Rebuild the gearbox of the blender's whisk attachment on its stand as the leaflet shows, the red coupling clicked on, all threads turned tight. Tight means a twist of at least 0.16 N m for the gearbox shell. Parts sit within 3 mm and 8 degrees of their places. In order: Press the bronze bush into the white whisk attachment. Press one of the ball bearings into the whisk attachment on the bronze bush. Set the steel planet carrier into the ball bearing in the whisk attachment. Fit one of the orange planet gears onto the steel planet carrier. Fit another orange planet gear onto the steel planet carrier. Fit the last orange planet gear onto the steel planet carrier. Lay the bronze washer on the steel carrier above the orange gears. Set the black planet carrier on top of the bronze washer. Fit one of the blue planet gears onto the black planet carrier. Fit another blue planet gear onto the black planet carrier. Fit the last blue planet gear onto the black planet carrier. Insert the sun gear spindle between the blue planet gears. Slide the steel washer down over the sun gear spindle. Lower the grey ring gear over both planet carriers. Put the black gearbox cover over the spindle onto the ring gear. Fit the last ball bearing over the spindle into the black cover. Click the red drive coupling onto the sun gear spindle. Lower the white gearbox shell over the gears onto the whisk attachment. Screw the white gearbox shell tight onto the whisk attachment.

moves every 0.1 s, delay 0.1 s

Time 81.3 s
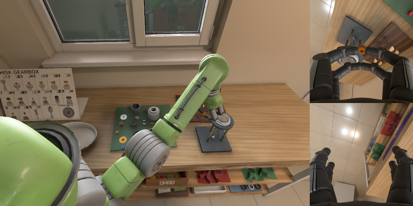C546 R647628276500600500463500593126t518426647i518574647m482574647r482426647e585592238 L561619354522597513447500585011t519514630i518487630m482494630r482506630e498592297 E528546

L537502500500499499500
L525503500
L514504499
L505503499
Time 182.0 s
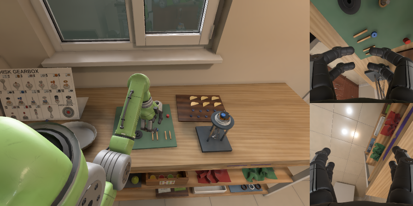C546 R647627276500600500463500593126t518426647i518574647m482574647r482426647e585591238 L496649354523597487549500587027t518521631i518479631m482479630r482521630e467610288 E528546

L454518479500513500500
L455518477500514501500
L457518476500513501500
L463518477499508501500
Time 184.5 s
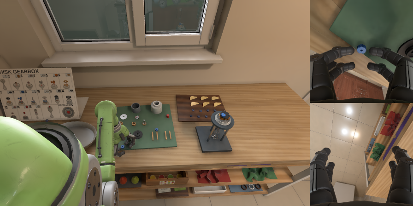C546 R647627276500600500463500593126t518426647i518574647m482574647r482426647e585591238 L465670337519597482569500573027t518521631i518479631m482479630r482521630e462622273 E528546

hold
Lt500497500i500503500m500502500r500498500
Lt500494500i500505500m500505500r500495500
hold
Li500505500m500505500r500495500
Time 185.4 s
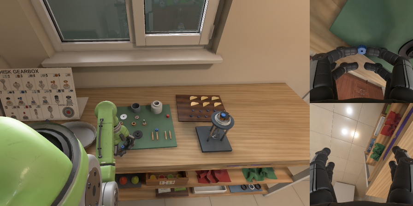C546 R647627276500600500463500593126t518426647i518574647m482574647r482426647e585591239 L465670337519597482569500573013t518515631i518486631m482488630r482512630e462622273 E528546

Lm500505500r500495500
Lm500505500r500495500
Lt500499500i500501500m500502500r500498500
Lt500496499i500504498m500502498r500497498
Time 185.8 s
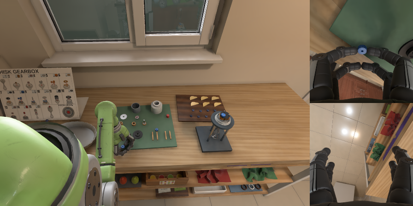C546 R647627276500600500463500593126t518426647i518574647m482574647r482426647e585591239 L465670337519597482569500573016t518517630i518485631m482493631r482507631e462622273 E528546

Lt500495498i500506497m500504497r500496497
Lt500496499i500505498m500503498r500497498
hold
Lm500503499r500497499
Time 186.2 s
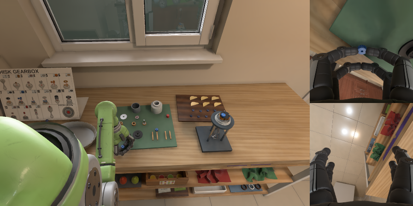C546 R647627276500600500463500593126t518426647i518574647m482574647r482426647e585591238 L465670337519597482569500573012t518515630i518487630m482494630r482506630e462622273 E528546

Lt500497499
Li500505498m500504498
Lr500496498
L500499500t500496498
L504491502
L510483504i500506498m500504498
L523481509500498500500
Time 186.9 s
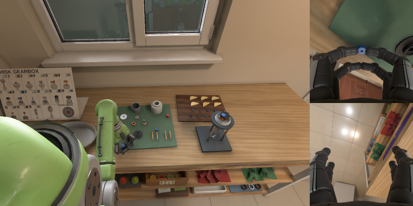C546 R647627276500600500463500593126t518426647i518574647m482574647r482426647e585591238 L467666338519597482569500573012t518514630i518487631m482494630r482506630e462619274 E528546

L536480515500497500500i500506497
L543478517500497500500r500495497
L546478516500497499500t500496498i500507496m500505497
L547478515500497499500t500495497i500508496m500506496r500494496
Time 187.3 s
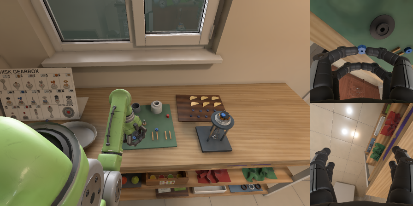C546 R647627276500600500463500593126t518426647i518574647m482574647r482426647e585591238 L485657345519597483566501576011t518514630i518487630m482494630r482506630e465612281 E528546

L547477513501497499500t500494497i500509496m500507496r500493496
L548477511501497499500
L549477509500497499500
L549477508500497499500
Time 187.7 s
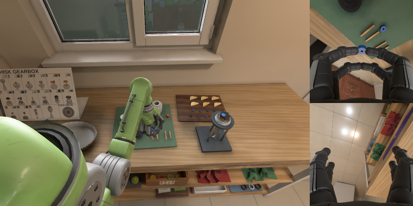C546 R647627276500600500463500593126t518426647i518574647m482574647r482426647e585591238 L507647350520597483562501578011t518514630i518487630m482494629r482506630e471606289 E528546

L549477507500497499500
L548477505501497499500
L548476504501496499500
L548476502500496499500
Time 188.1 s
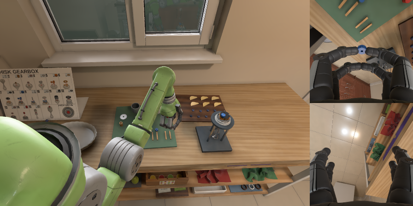C546 R647627276500600500463500593126t518426647i518574647m482574647r482426647e585591238 L529638353520597485558501581011t518514630i518487630m482494629r482506630e481598297 E528546

L548475501500497499500
L548475500501497499500
Re501499501 L548474499501496499500e529484515
L548473498500496499500e531482513
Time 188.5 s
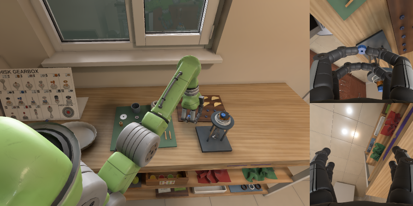C546 R647627276500600500463500593126t518426647i518574647m482574647r482426647e585591238 L550627353521597486554501584011t518514630i518487630m482494629r482506630e493590303 E528546

L547473497500496499500e531479511
L547475496501496499500e531479510
L546478494501496499500e532481508
L543485493
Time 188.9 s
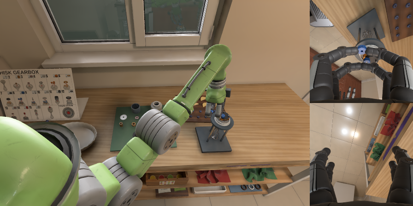C546 R647628276500600500463500593126t518426647i518574647m482574647r482426647e584592238 L572617351522597487549501587011t518514630i518487630m482494629r482506630e506581307 E528546

L538492493501498499500
L527500495
L516505497
L506504499
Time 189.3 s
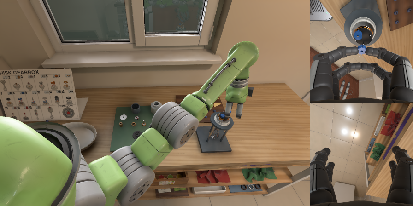C546 R646628276500600500463500593126t518426647i518574647m482574647r482426647e584592238 L585616349522597488548500588011t518514630i518487630m482494629r482506630e514578308 E528546

hold
hold
hold
hold
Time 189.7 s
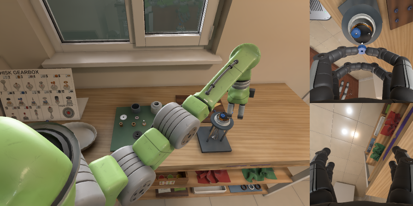C546 R646628276500600500463500593126t518426647i518574647m482574647r482426647e584592238 L586617349523597488548500588011t518514630i518487630m482494629r482506630e515579308 E528546

hold
hold
L497499500
hold
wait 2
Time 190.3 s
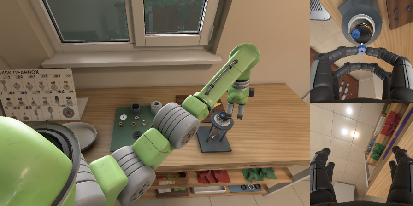C546 R646628276500600500463500593126t518426647i518574647m482574647r482426647e584592238 L585617349523597488548500588011t518514630i518487630m482494629r482506630e515579308 E528546

hold
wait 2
L498503499
L499506499
L499506499
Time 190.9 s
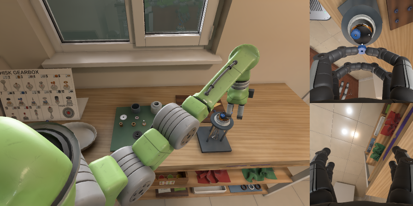C546 R646628276500600500463500593126t518426647i518574647m482574647r482426647e584592238 L585618349523597488548500588011t518514630i518487630m482494629r482506630e515579308 E528546

L498506499
L498506499
L498505500
L498504500
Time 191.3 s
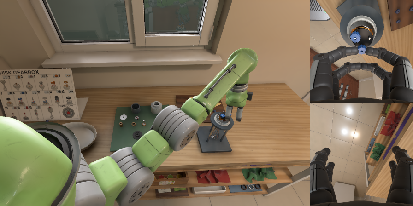C546 R646628276500600500463500593126t518426647i518574647m482574647r482426647e584592238 L586621349523597488548500588011t518514630i518487630m482494629r482506630e515581308 E528546

L498504499
hold
L499501499
hold
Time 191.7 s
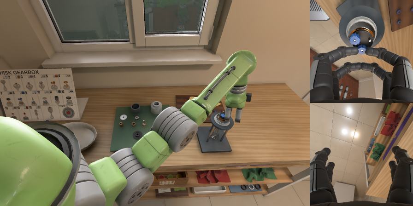C546 R646628276500600500463500593126t518426647i518574647m482574647r482426647e584592238 L586622349523597488548500588011t518514630i518487630m482494629r482506630e514583308 E528546

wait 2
Lt500496498i500507497m500505497r500495497
Lt500499499i500502499m500502499r500498499
Lt500501500i500499500m500499500r500501500
Lt500501500i500499500
Lt500502500i500498500m500498500r500502500
Lt500502500i500498500m500498500r500502500
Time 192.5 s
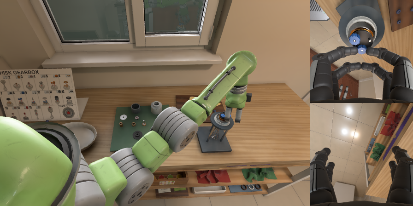C546 R646628276500600500463500593126t518426647i518574647m482574647r482426647e584592238 L586622349523597488548500588015t518516630i518485631m482492630r482508630e515583308 E528546

Lt500506500i500494500m500493500r500507500
Lt500508500i500491500m500489500r500511500
Lt500507501i500491500m500490501
Lt500503500r500506501
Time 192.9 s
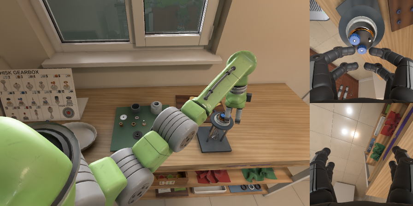C546 R646628276500600500463500593126t518426647i518574647m482574647r482426647e584592238 L586622349523597488548500588030t518524631i518478630m482483630r482517630e515583308 E528546

Lt500497500i500496500r500503501
Li500502500
Lt500497500i500505500
hold
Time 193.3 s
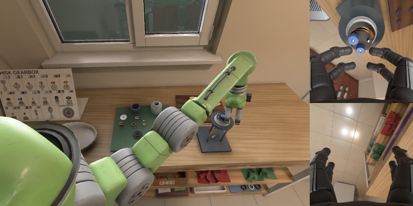C546 R646628276500600500463500593126t518426647i518574647m482574647r482426647e584592238 L586623349523597488548500588029t518521631i518476630m482481631r482519631e514583308 E528546

hold
L493492501500497500500i500501500m500499500r500501500
L487485503500493500500
L474487506500484500500i500499500m500499500r500501500
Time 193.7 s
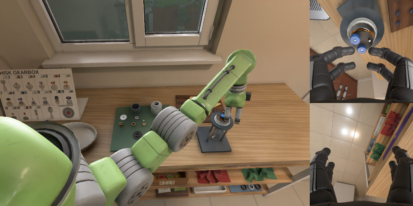C546 R646628276500600500463500593126t518426647i518574647m482574647r482426647e584592238 L584620349523597489545500589025t518520631i518480630m482480631r482520631e514582308 E528546

L462492510500474500500t500501500m500499500
L454499512499469500500
L451504513499467500500
L452512513500466500500
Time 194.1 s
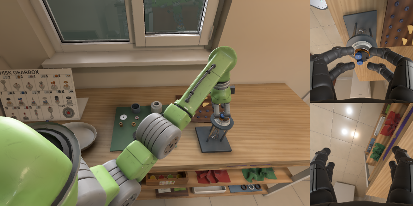C546 R646628276500600500463500593126t518426647i518574647m482574647r482426647e585592238 L565619355526596500500500600026t518521631i518479631m482479631r482521631e500587303 E528546

L454518513500466501500e474522486
L455523512499466501500
L457526512500467501500
L459528511500467501500
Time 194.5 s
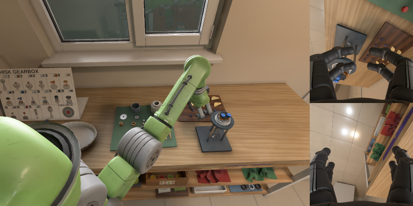C546 R647627276500600500463500593126t518426647i518574647m482574647r482426647e585591238 L546627361523597513451500587027t518521631i518479631m482479631r482521631e488595296 E528546

L460530510500468500500
L460532509500468500500
L461532508500468501500
L461532508500468501500
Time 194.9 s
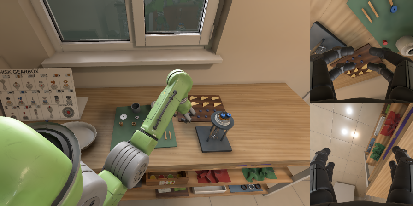C546 R647627276500600500463500593126t518426647i518574647m482574647r482426647e585591238 L529641366514597522415500553027t518521631i518479631m482479631r482521631e480603290 E528546

L461532508500468500500
L461532507500468500500
L462532506501470501500
L467530505501478501500
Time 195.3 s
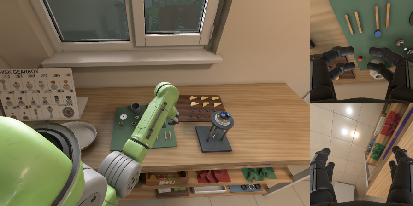C546 R647627276500600500463500593126t518426647i518574647m482574647r482426647e585591238 L512656370502597526400500508027t518521631i518479631m482479631r482521631e475609287 E528546

L474527503500486500500
L483521502500493500500
L491516501
L497508500
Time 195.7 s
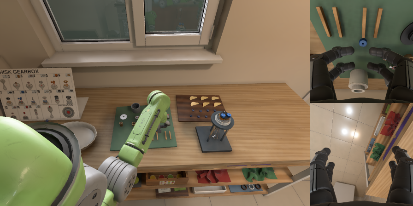C546 R647627276500600500463500593126t518426647i518574647m482574647r482426647e585591238 L504665371499597525400500494027t518521631i518479631m482479631r482521631e473612285 E528546

hold
hold
hold
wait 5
L499503499
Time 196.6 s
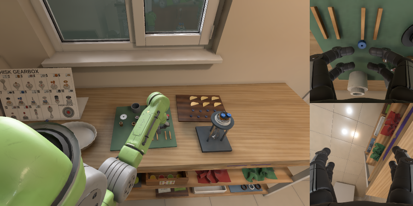C546 R647627276500600500463500593126t518426647i518574647m482574647r482426647e585591238 L504666371499597526400500495027t518521631i518479631m482479631r482521631e473613285 E528546

L499507499
Re501499501 L499508499e500509500
L499506499
L499504499
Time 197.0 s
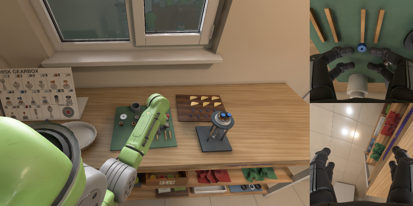C546 R647626276500600500463500593126t518426647i518574647m482574647r482426647e585590238 L504668371498597526400500495027t518521631i518479631m482479631r482521631e473614285 E528546

L499502499
L499501499
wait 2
Lt500494500i500505500m500505500r500495500
hold
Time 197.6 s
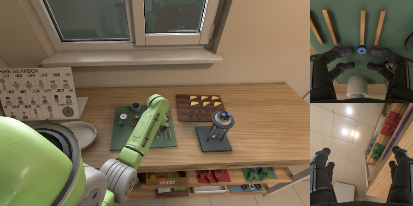C546 R647626276500600500463500593126t518426647i518574647m482574647r482426647e585590238 L504669371499597526400500495027t518521631i518479630m482479631r482521631e473615285 E528546

Li500505500m500505500r500495500
Lt500497500i500505500m500505500r500495500
Li500505500m500505500r500495500
Lt500497500i500505500m500505500r500495500
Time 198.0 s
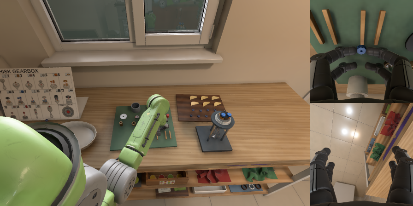C546 R647626276500600500463500593126t518426647i518574647m482574647r482426647e585590238 L504669371499597526400500495014t518515631i518485631m482486631r482514631e473615285 E528546

Lt500502500i500499500m500505500r500495500
Lm500505500r500495500
Lm500505500r500495500
Lt500499500i500501500r500497500
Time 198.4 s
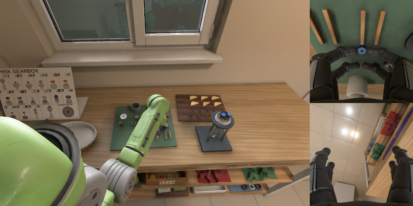C546 R647626276500600500463500593126t518426647i518574647m482574647r482426647e585590238 L504669371499597526400500495015t518516631i518485631m482491631r482508631e473615285 E528546

Lt500496499i500505498m500503498r500497498
Lt500495499i500507498m500504497r500496497
Li500505498m500503497
Li500505498m500503498
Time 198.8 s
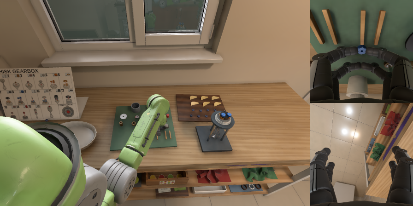C546 R647626276500600500463500593126t518426647i518574647m482574647r482426647e585590238 L504669371498597526400500495012t518515631i518487631m482494630r482506630e473615285 E528546

Lt500496498
hold
hold
L500493499i500506498m500504498r500496498
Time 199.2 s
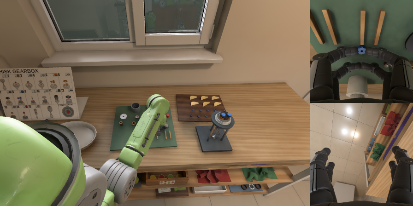C546 R647626276500600500463500593126t518426647i518574647m482574647r482426647e585590238 L504669371498597526400500495012t518514631i518487631m482494630r482506630e473615285 E528546

L502485499
L511478498i500506497
L522473497500501500500
L533469496
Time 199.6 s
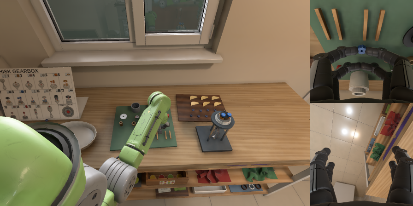C546 R647626276500600500463500593126t518426647i518574647m482574647r482426647e585590238 L508662371499597526400500495012t518514631i518487631m482494630r482506630e475611286 E528546

L539466495500501500500t500496498i500506497r500495498
L540465494500502500500m500505498
L540465494i500507497
L540465494t500495498m500505497r500495497
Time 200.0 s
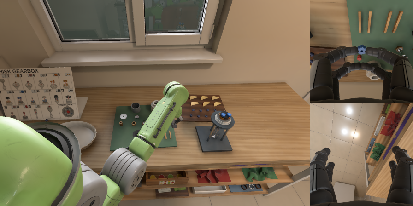C546 R647626276500600500463500593126t518426647i518574647m482574647r482426647e585590238 L522649369499597526400500497011t518514631i518487631m482494630r482506630e481605290 E528546

L540466494500502499500
L540466494
L540465495500501500500i500507496m500505497
L541466495500501500500t500495497
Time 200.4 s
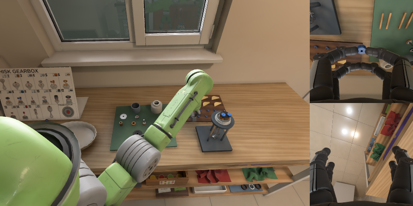C546 R647626276500600500463500593126t518426647i518574647m482574647r482426647e585590238 L543632366499596526400500499011t518514631i518487631m482494630r482506630e494592296 E528546

L542468494500502500500i500508496
L543470494500502499500m500506497r500494497
L543472494500502499500
L541479494m500506496r500494496
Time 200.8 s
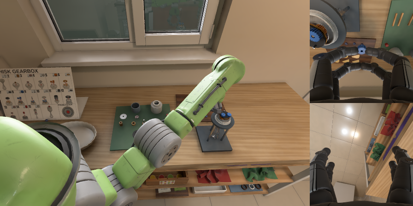C546 R647626276500600500463500593126t518426647i518574647m482574647r482426647e584590238 L560621364499597526400499501011t518514631i518487631m482494630r482506630e504583299 E528546

L537486495t500494497i500509496m500507496r500493496
L527494496
L517499497
L507501499
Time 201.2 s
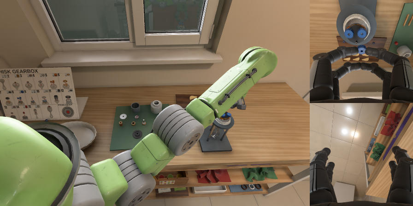C546 R646627276500600500463500593126t518426647i518574647m482574647r482426647e584590238 L577615361499597526400499502011t518514631i518487631m482494630r482506630e516573302 E528546

hold
hold
hold
hold
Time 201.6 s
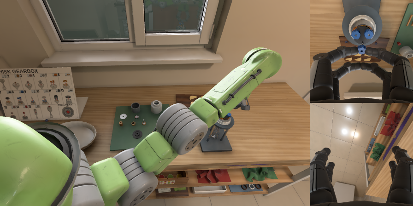C546 R646626276500600500463500593126t518426647i518574647m482574647r482426647e584590238 L578615361500597526400499502011t518514631i518487631m482494630r482506630e517573302 E528546

hold
hold
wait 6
L497502500
L497505500
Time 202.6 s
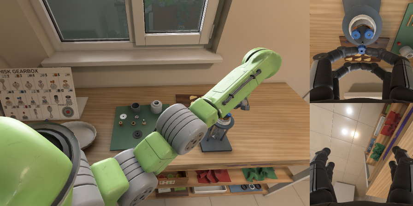C546 R646626276500600500463500593126t518426647i518574647m482574647r482426647e584590238 L578615361500597526400500502011t518514631i518487631m482494630r482506630e516574302 E528546

L497507500
L498507500
L498505500
L498504499
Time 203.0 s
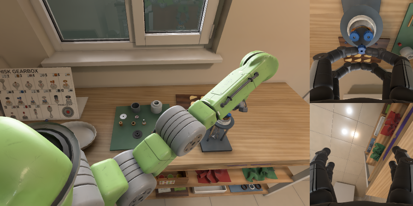C546 R646626276500600500463500593126t518426647i518574647m482574647r482426647e584590238 L578618362500597526400500502011t518514631i518487631m482494630r482506630e516576302 E528546

L498505499
L499504499
L498503499
hold
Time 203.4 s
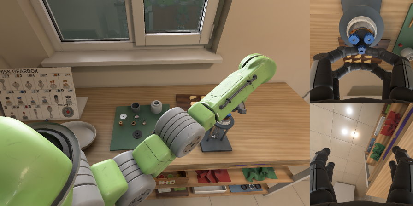C546 R646626276500600500463500593126t518426647i518574647m482574647r482426647e584590238 L578620362500597526400500502011t518514631i518487631m482494630r482506630e516577302 E528546

L498500500
hold
hold
hold
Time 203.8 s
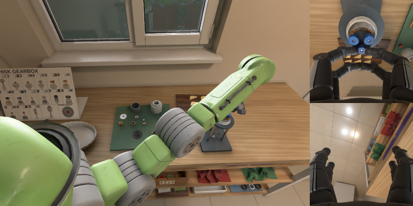C546 R646626276500600500463500593126t518426647i518574647m482574647r482426647e584590238 L578621362500597526400500502011t518514631i518487631m482494630r482506630e516577302 E528546

Lt500497498i500505498m500504498r500496498
Lt500500499i500501500m500501500r500499500
Lt500501500i500499500m500499500r500501500
Lt500501500i500498500m500498500r500502500
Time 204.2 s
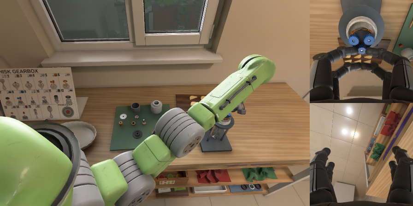C546 R646626276500600500463500593126t518426647i518574647m482574647r482426647e584590238 L578620362500597526400500502013t518515631i518486631m482493630r482506630e516577302 E528546

Lt500502500i500498500m500498500r500502500
Lt500503500i500497500m500497500r500503500
Lt500507500i500492500m500489500r500512500
Lt500504500m500489500
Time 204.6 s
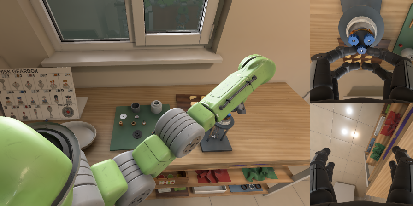C546 R646626276500600500463500593126t518426647i518574647m482574647r482426647e584590238 L578620362500597526400500502018t518518631i518483631m482490630r482509630e516577302 E528546

Li500495499
Lt501499499i500497499
Lt501499500i500500499
Li500502500
hold
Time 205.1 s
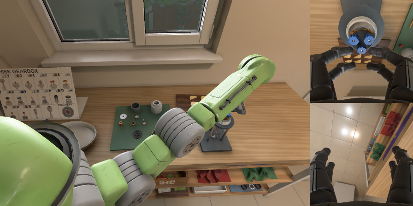C546 R646626276500600500463500593126t518426647i518574647m482574647r482426647e584590238 L578621362500597526400500502027t519520631i518477630m482480630r482519631e516577302 E528546

Li500502501
hold
Li500501500
hold
L498494499
L497484499500501500500
